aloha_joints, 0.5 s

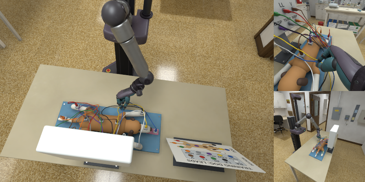R joints -5 53 29 101 92 -68 10, 580 86 133, 54 0 -84, 0 -100 -1, 0, tips 15 41 125, 17 50 125, 7 44 66, -10 41 59, -21 40 53. Torso joints 756. Base. Camera 920 159 1079, -44 0 -90, -12 99 5
[-0.080, 0.927, 0.503, 1.762, 1.597, -1.179, 0.181, 0.00, 0.015, 0.041, 0.125, 0.017, 0.050, 0.125, 0.007, 0.044, 0.066, -0.010, 0.041, 0.059, -0.021, 0.040, 0.053, 0.756, 0.000, 0.000, 0.000]

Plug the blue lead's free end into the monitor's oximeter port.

[-0.077, 0.879, 0.525, 1.781, 1.651, -1.210, 0.170, 0.01, 0.017, 0.060, 0.117, 0.020, 0.033, 0.118, 0.007, 0.045, 0.063, -0.010, 0.043, 0.056, -0.021, 0.041, 0.051, 0.756, 0.000, 0.000, 0.000]
